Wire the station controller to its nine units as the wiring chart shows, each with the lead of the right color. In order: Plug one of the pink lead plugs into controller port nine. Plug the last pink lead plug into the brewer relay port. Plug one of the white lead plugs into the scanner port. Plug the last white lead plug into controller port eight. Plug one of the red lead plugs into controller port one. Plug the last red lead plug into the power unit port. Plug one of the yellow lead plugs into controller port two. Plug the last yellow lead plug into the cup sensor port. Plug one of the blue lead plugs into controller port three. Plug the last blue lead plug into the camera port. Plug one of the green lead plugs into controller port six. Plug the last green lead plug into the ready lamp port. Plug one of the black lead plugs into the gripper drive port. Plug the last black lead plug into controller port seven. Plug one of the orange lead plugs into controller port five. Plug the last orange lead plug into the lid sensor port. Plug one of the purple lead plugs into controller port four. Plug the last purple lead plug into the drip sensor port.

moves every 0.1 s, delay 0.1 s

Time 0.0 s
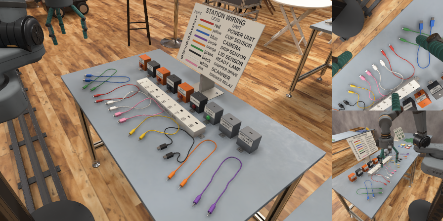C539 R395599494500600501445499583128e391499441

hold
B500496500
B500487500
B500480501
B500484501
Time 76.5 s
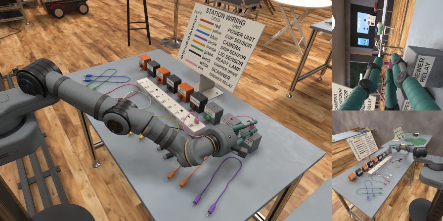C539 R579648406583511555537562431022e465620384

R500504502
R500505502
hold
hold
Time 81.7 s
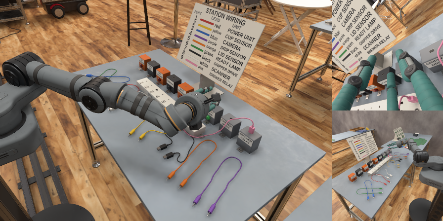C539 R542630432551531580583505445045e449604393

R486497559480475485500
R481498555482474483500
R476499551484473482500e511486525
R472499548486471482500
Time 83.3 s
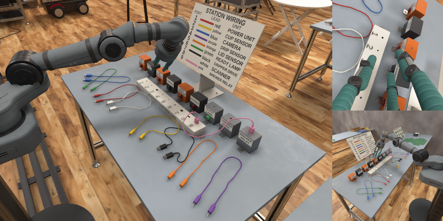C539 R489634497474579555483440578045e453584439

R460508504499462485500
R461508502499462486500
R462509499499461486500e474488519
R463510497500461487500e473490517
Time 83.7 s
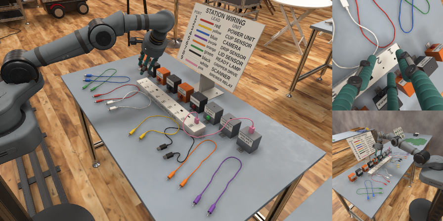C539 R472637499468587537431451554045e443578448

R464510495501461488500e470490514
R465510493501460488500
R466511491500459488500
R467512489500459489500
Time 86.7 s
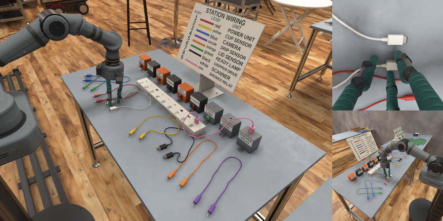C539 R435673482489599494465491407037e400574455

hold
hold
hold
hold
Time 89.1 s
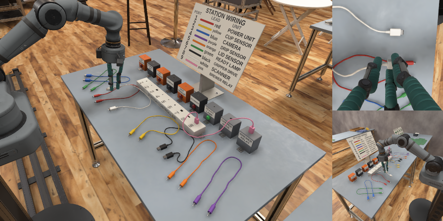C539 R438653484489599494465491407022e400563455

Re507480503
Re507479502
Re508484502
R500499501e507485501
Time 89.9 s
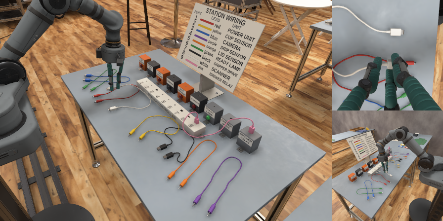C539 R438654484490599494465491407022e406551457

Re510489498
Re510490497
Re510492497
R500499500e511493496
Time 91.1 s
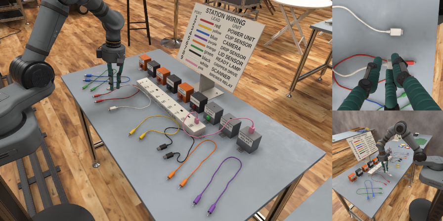C539 R438653484489599494464491407022e417543453

hold
hold
hold
R500500500
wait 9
R509493502502500498500
R520485503503500495500
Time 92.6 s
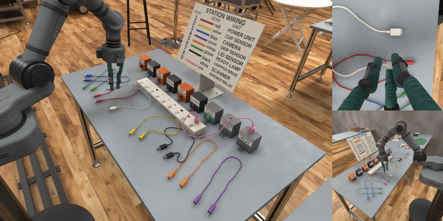C539 R438653484489599494465491407022e417543453

R534481501507500490500
R547481500511500485500
R554482498513501482500
R555483496513501481500
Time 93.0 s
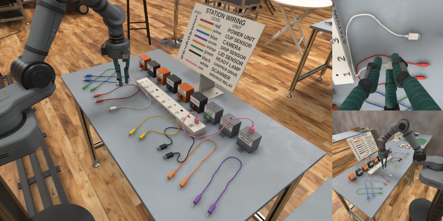C539 R455645485507600507464509407022e417538443

R554485495513500480500
R553486494513500479500
R551489492513501479500
R549490491513501479500
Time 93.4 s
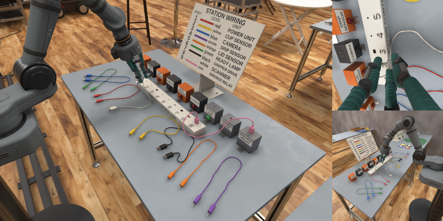C539 R478639482535590525470536412022e417535435

R547492490513500478500
R544494488512500478500
R540496486511500478500
R537498486511500478500
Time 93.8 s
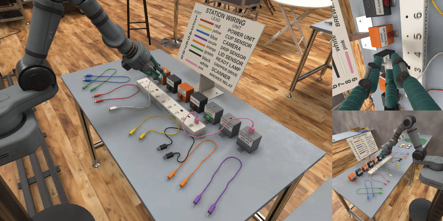C539 R496636478558572538483557419022e422536432

R534501485510499478500
R532503483510498477500
R529505483509497477500
R527508484509496477500
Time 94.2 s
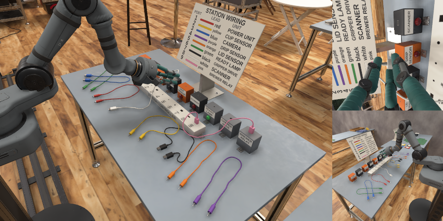C539 R512636470578539549509570429022e446552429

R531514487507497480500
R538519492505498485500
R538519500503499492500
R533516505501499497500
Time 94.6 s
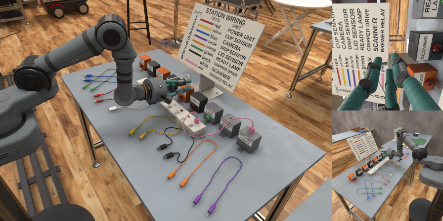C539 R525640465583515554529571436022e460571424

R524511509
R517507509
R508504507
R502502503
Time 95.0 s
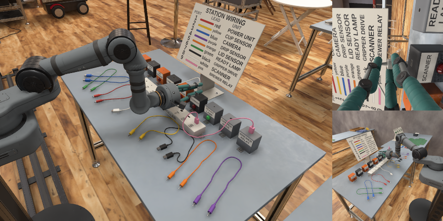C539 R537645468583512555532571437022e464580425

hold
hold
hold
hold
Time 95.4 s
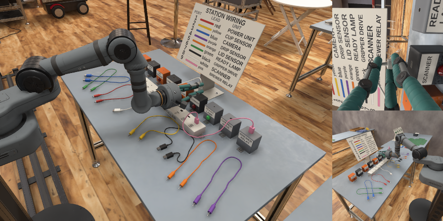C539 R537646468583512555531571437022e464579425

hold
hold
R500500501
hold
R499501501499500499500
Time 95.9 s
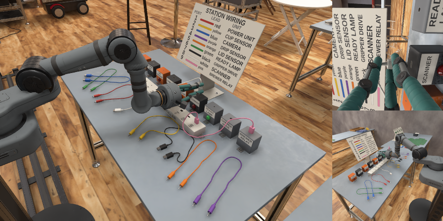C539 R538646468583512555531571437022e464580425

R499503501496500498500
R499506501496500497500
R499507501
R500507500
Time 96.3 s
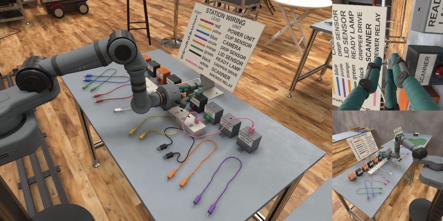C539 R537647469583512554534567434022e464581426

R500505499499500500500
R500505499
R499505500
hold
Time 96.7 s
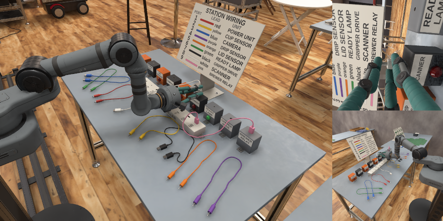C539 R537649469583512554534567434022e465584426

R500504500500500501500
hold
hold
R500507500499500502500
R500511500
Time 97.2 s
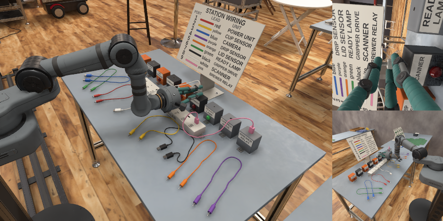C539 R537649469583511555534567434022e465584426

R500514500500499503500
R500516500500499504500
R500516501499500503500
R500514501497502502500
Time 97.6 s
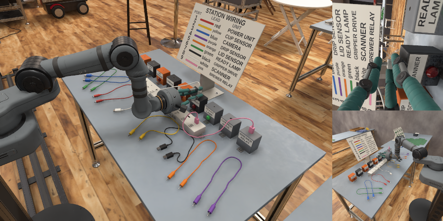C539 R537651469582510556536567435022e466586425

R500515501496503503500
R500513501497502505500
R500508501499501505500
R500502500501500503500
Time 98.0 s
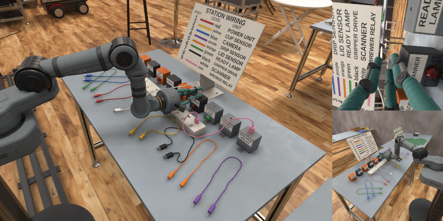C539 R537651469584511554535565433022e465586427

R500501500
hold
hold
R499500501500499501512
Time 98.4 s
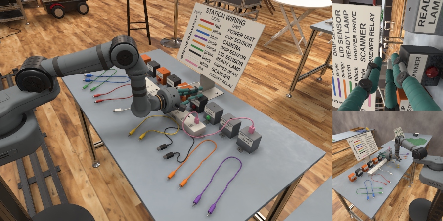C539 R537651469583512554534567433022e465585426

hold
hold
R500500500
hold
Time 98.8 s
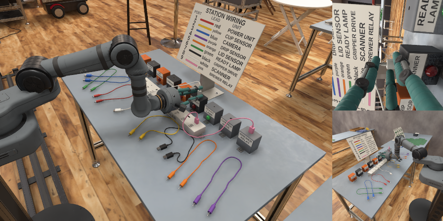C539 R537651469583512555534567434034e465585426

hold
R496498497
R487496491
R478487485500500500511
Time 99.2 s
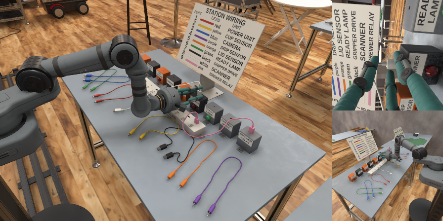C539 R536651468583512555534567434034e465584426

R473473483
R473465487500502505500
R474466493498504513500
R475474501497506519500
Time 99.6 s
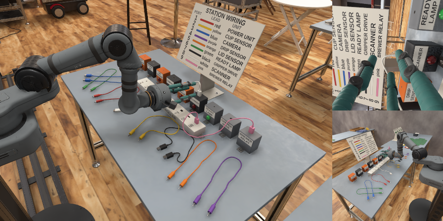C539 R526641462583515553530568433045e460572421

R476485505496507522500
R476493507495507523500
R474497507495507524500
R470499507495507524500
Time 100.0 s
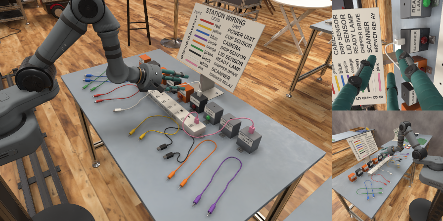C539 R515634463579543544502569428045e441546426

R467501506494506523500
R464504506493506523500
R462506505493506523500
R459508506493506523500
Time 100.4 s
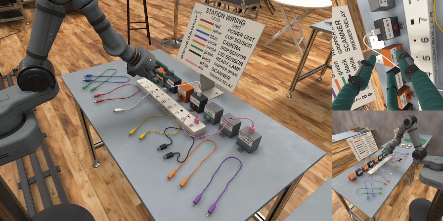C539 R501634466563571532473559424045e423535427

R457511505493505523500
R454513505492505523500
R453515504492505523500
R450518504492505522500
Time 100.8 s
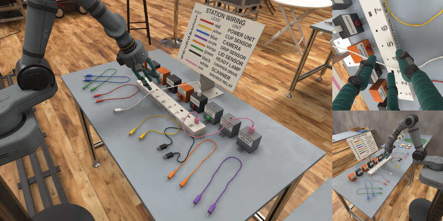C539 R483639468537591520450538422045e417534431

R449520503491505522500
R450519502491505521500
R454519502492505520500
R461517502494504517500
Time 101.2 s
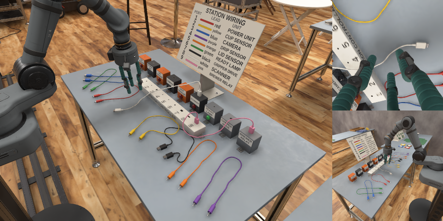C539 R459647470504600505435506424045e420537439

R471513501496502513500
R481508500497501508500
R492503500
R498500501500500501500
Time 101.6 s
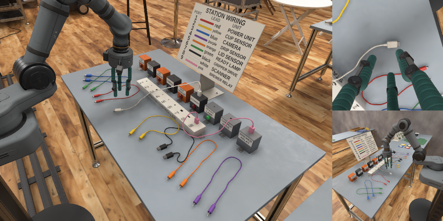C539 R448652470489599499433492426045e422540442

hold
hold
hold
R501512496500498500494
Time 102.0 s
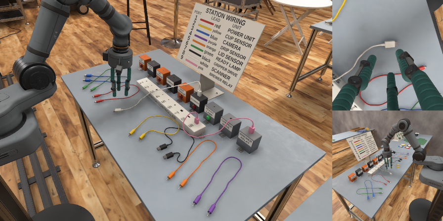C539 R447652470488599499433491426045e423540443

R501524492500496500500
R501531490501496500500
R500532490501496500500
R499529493500497500500
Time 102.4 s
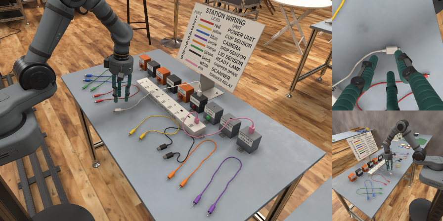C539 R448660468488599499436491424039e427543444

R499525496500498500500
R499518499
R498512499500500499496
R498506499
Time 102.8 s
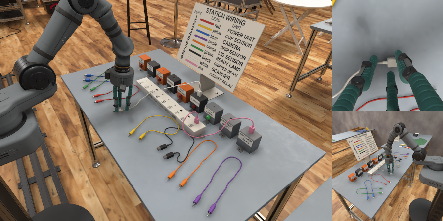C539 R447671466487599498439491421039e432549447

hold
R500501500
R501502500501500500465
R500502500
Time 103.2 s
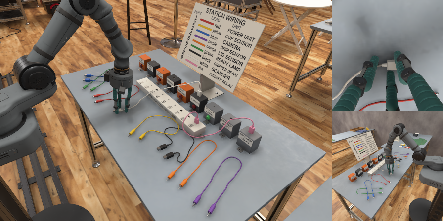C539 R447673465488599498439491421035e433549448

hold
hold
hold
hold
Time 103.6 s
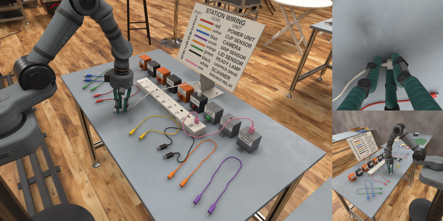C539 R447673465488599499439492421023e433549448

hold
hold
hold
hold
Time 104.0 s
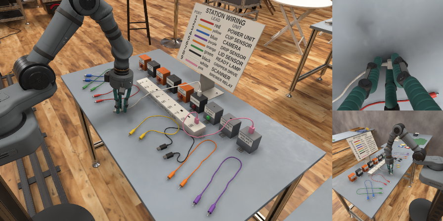C539 R447673465488599499439492421023e433549448

R501489500
R503477500500500499500
R512466497501499495500
R523461493502498491500
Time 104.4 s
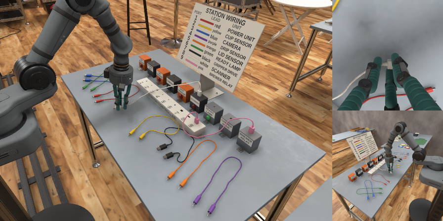C539 R449665465492600500439495421022e428544444

R537466489504497485500
R547475486505496481500
R550481485506495478500
R549485485506495477500
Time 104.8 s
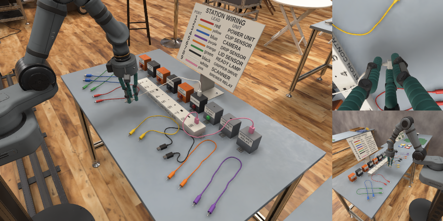C539 R467653459517598508445516418022e422536433

R546487485507495477500
R543489486508495478500
R539491486508494478500
R536492486508494478500
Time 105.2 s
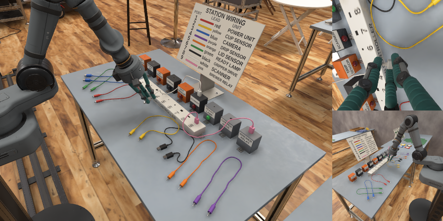C539 R484648453544588519459538417022e421535428

R532493486508494478500
R529495487508494478500e527518485
R525498487509494478500e529527481
R519500488510494478500e532536474
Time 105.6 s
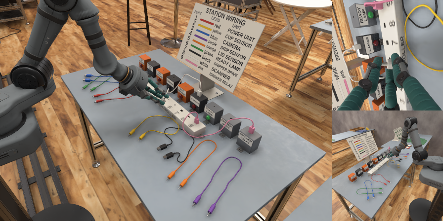C539 R499646446569564535485559421022e432542420

R514501488510494478500e530545469
R513503488510494478500
R511505488510494478500
R511508489509495479500
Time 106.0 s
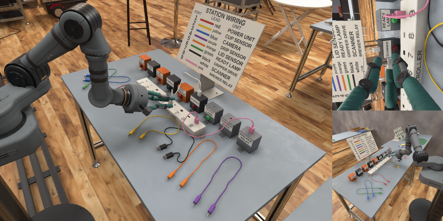C539 R504646442580537547510569428022e441557409

R519513492508496482500
R528517496506496486500
R532518502503498492500
R531515506501500498500
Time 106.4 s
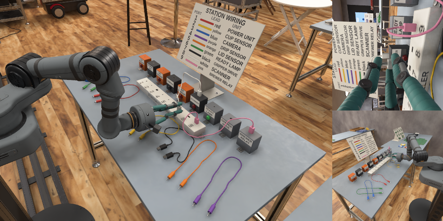C539 R514652439583512555531571437022e452582398

R524510509
R517506509
R509503506
hold
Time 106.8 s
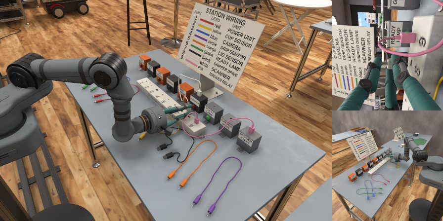C539 R523656442583511555532571437022e456589402

hold
hold
hold
R501500500
hold
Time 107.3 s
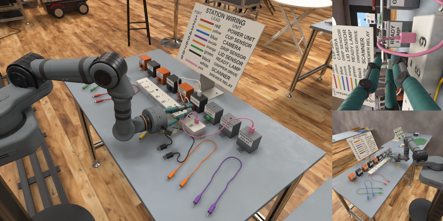C539 R523656442583511555532571437022e456589403

hold
hold
R500502500497500499500
R499504500495499497500
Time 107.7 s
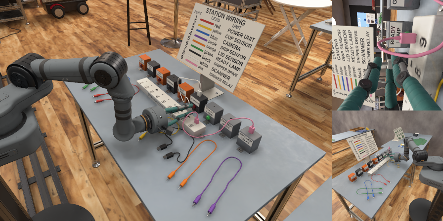C539 R524656442583512554532570436022e456589403

R499505501496499498500
R500506500
R500506500
R500506499
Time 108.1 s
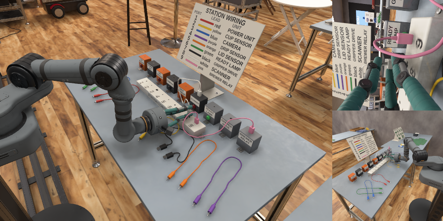C539 R523658442583512555534567434022e457590403

R500504500
R500504501
hold
hold
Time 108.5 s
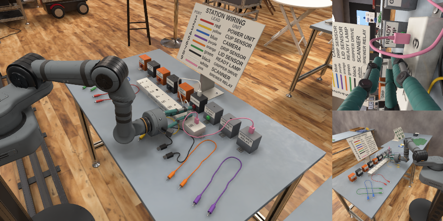C539 R523659442583512555534567434022e457592403

hold
R501506500
R501510500500500502500
R501514500500500503500
R501516500500499504500
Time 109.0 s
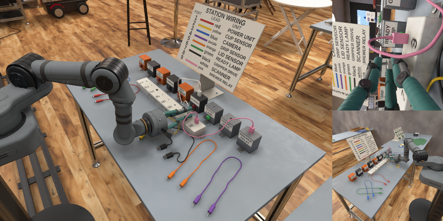C539 R523661442583512555534567434022e458594402

R501513501499500502500
R500514501498502502500
R501514501497503503500
R501512501497502505500
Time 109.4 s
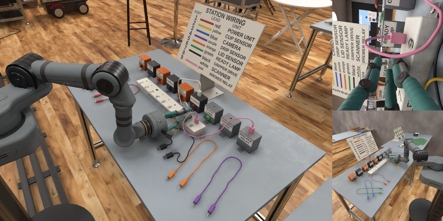C539 R523661442583510555536565434022e457596403

R501507501499501505500
R501501500501500503500
R500500500
hold
